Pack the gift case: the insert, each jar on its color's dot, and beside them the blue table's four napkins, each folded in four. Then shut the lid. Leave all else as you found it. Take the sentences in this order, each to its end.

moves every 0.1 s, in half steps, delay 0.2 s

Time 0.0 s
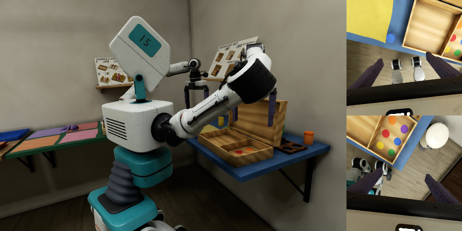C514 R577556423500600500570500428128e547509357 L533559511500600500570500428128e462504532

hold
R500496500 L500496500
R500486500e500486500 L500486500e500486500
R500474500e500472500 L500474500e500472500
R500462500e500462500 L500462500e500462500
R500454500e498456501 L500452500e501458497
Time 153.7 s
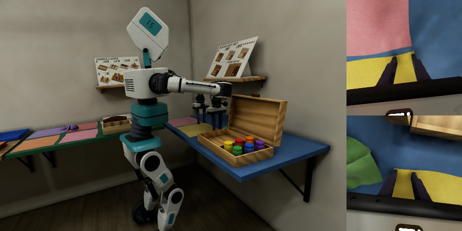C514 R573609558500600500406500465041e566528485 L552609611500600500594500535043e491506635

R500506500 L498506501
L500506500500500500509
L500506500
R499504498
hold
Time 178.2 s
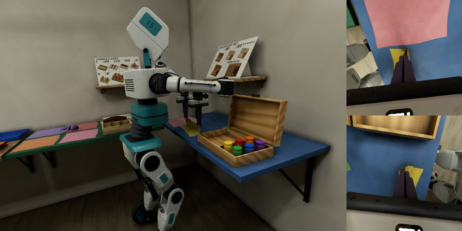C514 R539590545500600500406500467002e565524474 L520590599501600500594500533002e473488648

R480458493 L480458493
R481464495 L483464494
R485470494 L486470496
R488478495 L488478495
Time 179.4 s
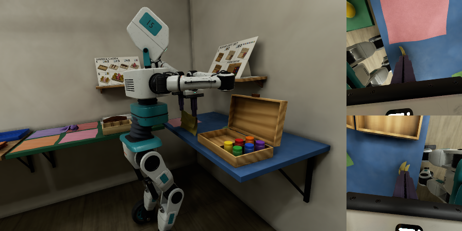C514 R532575543500600500406500467002e566517476 L512575597500600500594500533002e466479649

R505512502 L505512502
R511518503 L509518504
R514522504 L514524504
R517528506 L519528505
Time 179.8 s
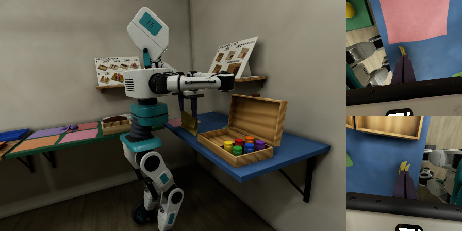C514 R532576543500600500406500467002e566517476 L513576597500600500594500533002e467480649

R523532508 L523532508
R526530510e498506501 L526530510
R529528511 L529528511
R532526512 L532526512e520514491
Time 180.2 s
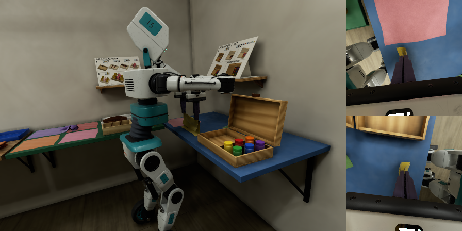C514 R536582544499600500406499467002e566520475 L517582598500600500594500533002e470483648

R534526511 L534526511
R534526511 L531526510
R531526510 L531528510
R529526511 L532526512
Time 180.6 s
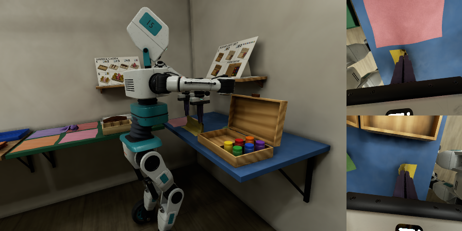C514 R543588547499600500406499467002e565522475 L524588601500600500594500533002e474487647

R530526513 L532526512
R532526512 L531526510
R532526512 L532526512
R531528510 L532526512
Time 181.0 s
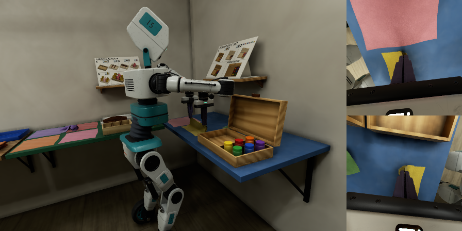C514 R550594549499600500406499467002e565524476 L530594603500600500594500533002e478493645

R531528510 L531528510
R532526512 L532526512
R529526511 L531526510
R520524507 L520524507
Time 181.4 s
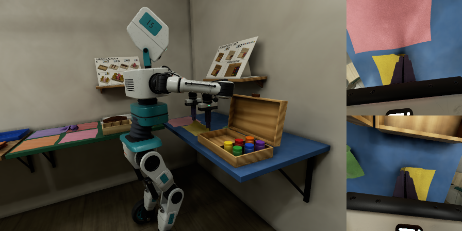C514 R557600551499600500406499467002e565527477 L537600606500600500594500533002e482498643

R511522503 L508524502
R502518499 L500520500
R496514497 L497514499
R497508499
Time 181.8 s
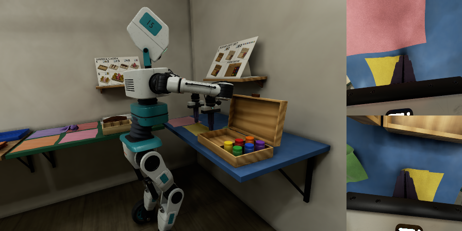C514 R561605553500600500406500467002e565529479 L542605607500600500594500533002e485503642

L500502500
hold
hold
R497502499 L497500499
R495502498 L495500498
